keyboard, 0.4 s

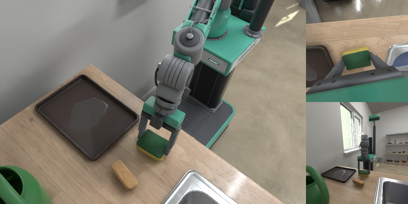R 47 714 389, -14 97 -22, 85 0 -53, 86. Camera 748, 5 79 61, 100 -6 0

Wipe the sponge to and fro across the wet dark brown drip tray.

> a16 r40 w13 e2 x1
